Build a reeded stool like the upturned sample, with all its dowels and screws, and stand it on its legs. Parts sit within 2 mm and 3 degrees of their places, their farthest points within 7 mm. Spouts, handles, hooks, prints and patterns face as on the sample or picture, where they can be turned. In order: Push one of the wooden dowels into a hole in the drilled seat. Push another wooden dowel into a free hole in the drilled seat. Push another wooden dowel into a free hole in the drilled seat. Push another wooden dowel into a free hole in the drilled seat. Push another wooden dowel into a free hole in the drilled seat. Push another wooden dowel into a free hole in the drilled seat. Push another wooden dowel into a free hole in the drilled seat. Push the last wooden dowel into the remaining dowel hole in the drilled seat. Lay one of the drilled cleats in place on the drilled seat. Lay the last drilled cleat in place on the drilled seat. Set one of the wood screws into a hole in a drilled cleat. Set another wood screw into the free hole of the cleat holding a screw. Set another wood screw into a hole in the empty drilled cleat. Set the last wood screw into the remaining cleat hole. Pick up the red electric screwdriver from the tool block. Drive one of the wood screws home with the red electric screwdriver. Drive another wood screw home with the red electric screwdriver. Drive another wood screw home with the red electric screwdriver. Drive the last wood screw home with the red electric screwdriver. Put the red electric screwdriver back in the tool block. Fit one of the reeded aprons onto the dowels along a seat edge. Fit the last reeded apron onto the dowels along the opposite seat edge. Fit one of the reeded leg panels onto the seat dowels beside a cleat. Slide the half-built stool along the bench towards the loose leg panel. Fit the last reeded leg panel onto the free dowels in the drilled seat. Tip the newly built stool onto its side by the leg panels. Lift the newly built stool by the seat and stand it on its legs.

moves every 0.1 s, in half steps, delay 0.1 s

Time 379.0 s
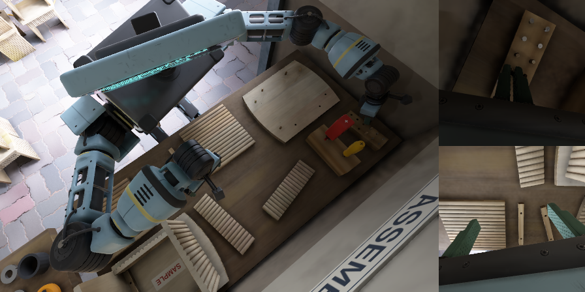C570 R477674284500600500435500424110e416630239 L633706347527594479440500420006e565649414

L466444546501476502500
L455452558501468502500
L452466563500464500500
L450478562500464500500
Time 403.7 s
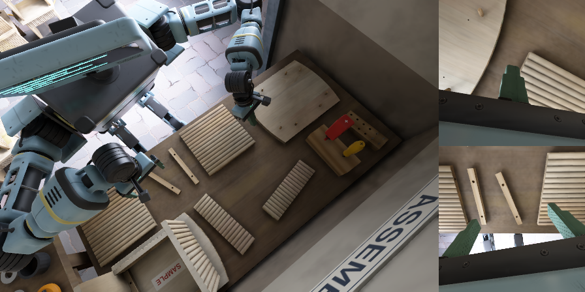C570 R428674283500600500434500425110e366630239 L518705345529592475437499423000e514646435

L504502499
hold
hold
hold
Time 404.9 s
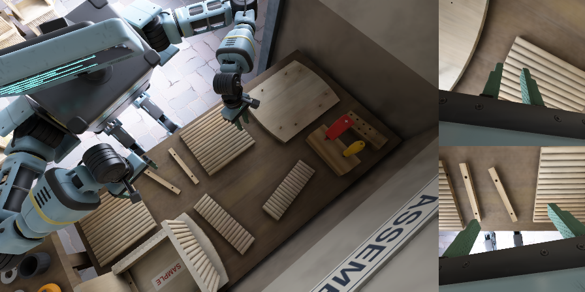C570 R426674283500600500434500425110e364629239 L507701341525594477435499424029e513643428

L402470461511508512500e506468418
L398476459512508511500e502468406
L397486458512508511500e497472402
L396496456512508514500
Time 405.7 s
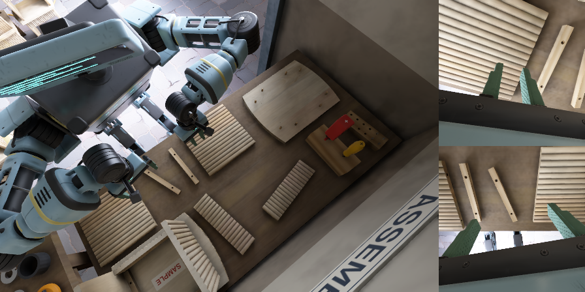C570 R426674283500600500434500425110e364630239 L462698324508599493426501432029e509637386

L409536464510506510500e465514412
L422536469509506509500
L439530477506506508500
L459522483503504505500
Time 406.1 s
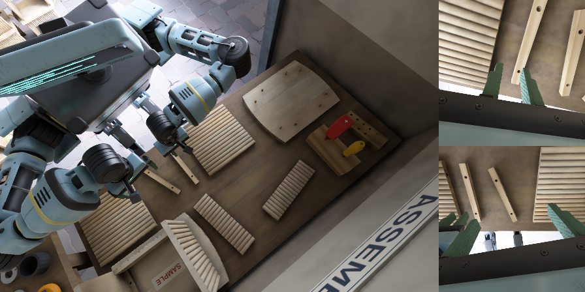C570 R425674283500600500434500425110e364629239 L445705317501600499423500436029e502641369

L479512491502502503500
L493504497
hold
hold
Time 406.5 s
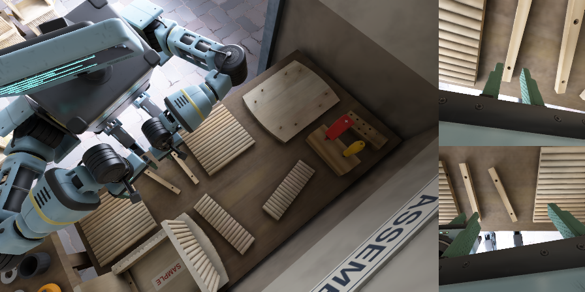C570 R426674283500600500434500425110e364629239 L442707316500600500423500437029e500642367

hold
hold
L512512489500498500500
L523524477
L527530469
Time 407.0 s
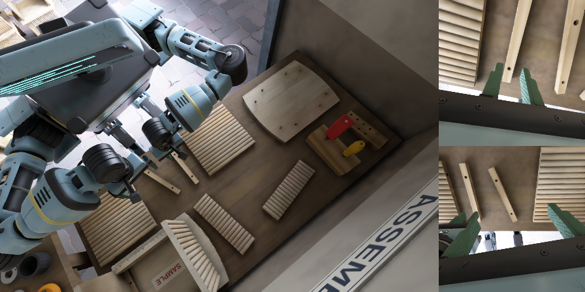C570 R425674283500600500434500425110e364629239 L444709315500600500423500436029e501644367

L527532466
L522536475
L514538485499498498500
L507534493e497512495
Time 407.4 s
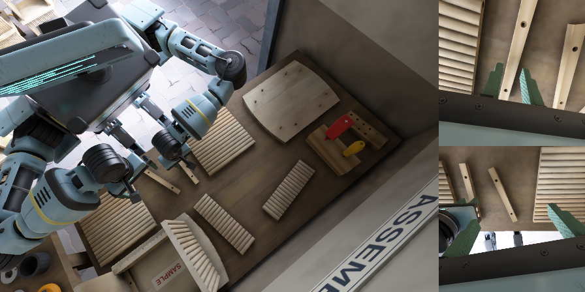C570 R426674283500600500434500425110e364629239 L449716309500600500423500436029e500649365

L502528496
L499514498
hold
hold
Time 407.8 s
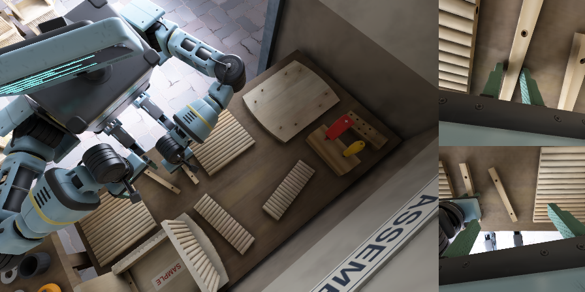C570 R426674283500600500434500425110e364629239 L449721308500600500424500435029e500651365

L501500502500500500471
hold
hold
hold
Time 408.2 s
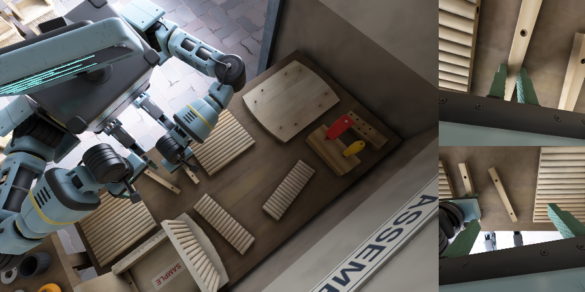C570 R426674283500600500434500425110e364629239 L450721308500600500424500435017e500651365

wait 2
L500476500
L501452502
L516438513500498500500
L534436527500494500500
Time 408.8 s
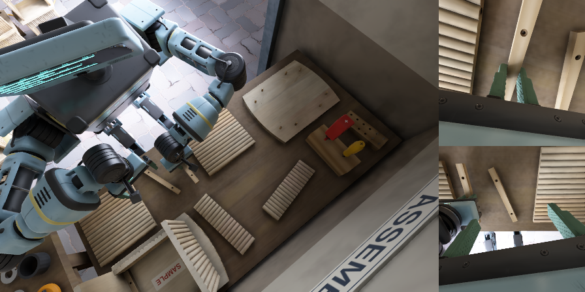C570 R426674283500600500434500425110e364629239 L450714309500600500424500435017e501646367

L555444544500490503500e536462568
L573456559501486502500
L579460564501484502500
L580462566500486500500
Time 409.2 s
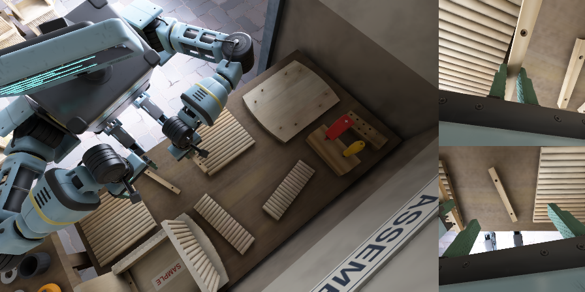C570 R426674283500600500434500425110e364629239 L463703319499600500430499429017e509640385

L582466565500486500500
L582466565501486502500e519490599
L580468566502486503500e511488600
L580470566500486503500
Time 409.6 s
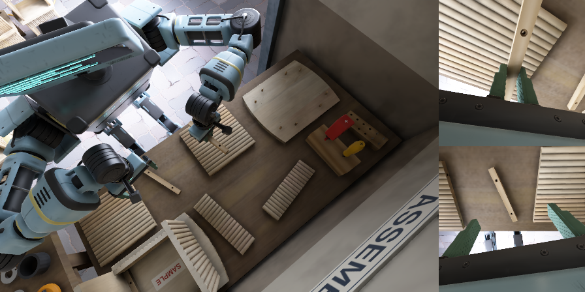C570 R426674283500600500434500425110e364629239 L481695333498600499438498422017e514638407

L582474567500486503500
L583474569500488503500
L583480569501490504500
L581482570501490504500e486504578
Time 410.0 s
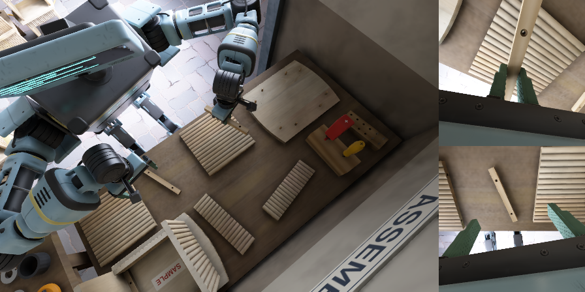C570 R426674283500600500434500425110e364630239 L499689348495600498446496416017e513640427

L581488570501490504500e483502570
L581494570500492503500
L582500572501496504500
L582504572
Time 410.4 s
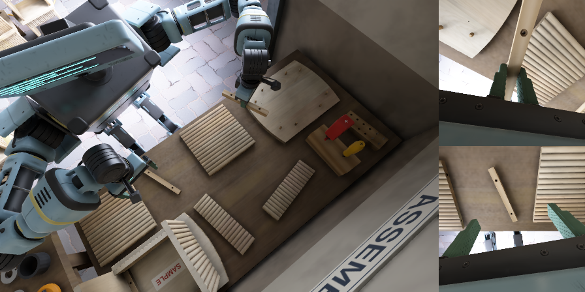C570 R426674283500600500434500425110e364630239 L517687363491600498451494413017e510642442

L581512573500502503500
L579518571500504503500e485512538
L579524571500508500500e488506525
L579528571500514497500
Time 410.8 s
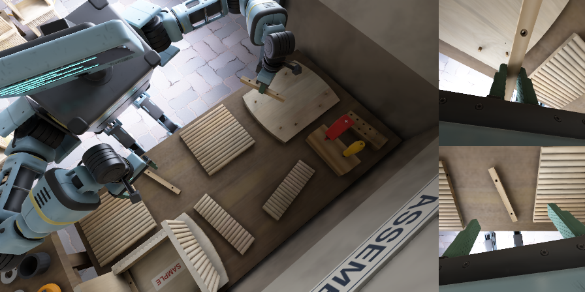C570 R426674283500600500434500425110e364629239 L534690378488599497450491414017e507645450

L579532571499518496500
L578534570501522494500
L578534570501524492500
L576534566500526490500
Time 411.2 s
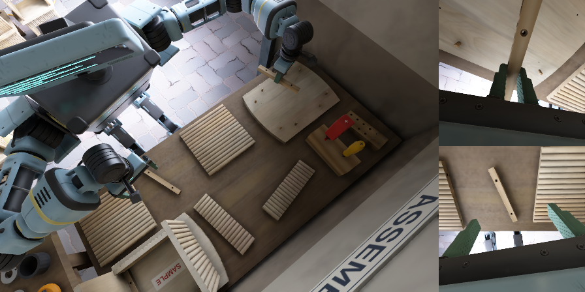C570 R426674283500600500434500425110e364630239 L552697394490599499438493422017e506648452

L571532563501526487500
L564528556501526487500e500502503
L552520542500520490500e500496500
L537514528501514492500
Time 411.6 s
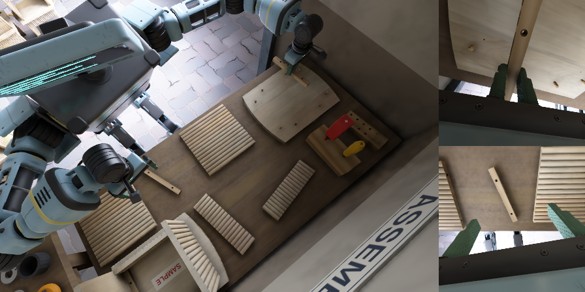C570 R426674283500600500434500425110e364630239 L566704407497600500424497435017e505648453

L519508513501508494500
hold
hold
hold
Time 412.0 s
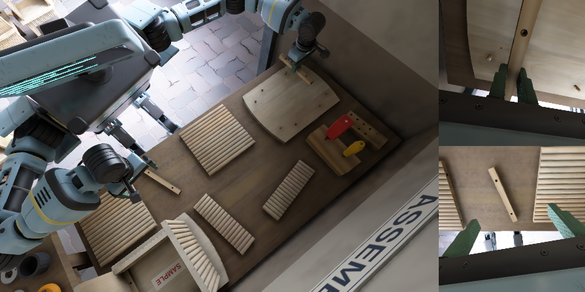C570 R426674283500600500434500425110e364630239 L570705410500600500421500439017e505649453

L518504485
L539508472
L552512463
L556514461
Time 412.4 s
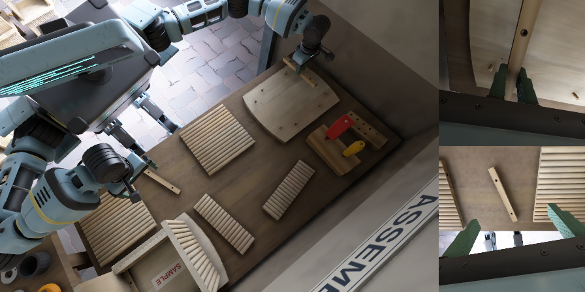C570 R426674283500600500434500425110e364630239 L577707405500600500421500439017e510649443

L554518462
L549522466
L529528479
L510534493
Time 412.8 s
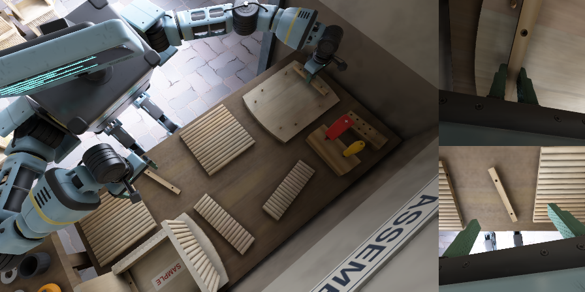C570 R426674283500600500434500425110e364630239 L586712397500600500421500439017e514652425

L501530502
L501520502
L500510500
hold
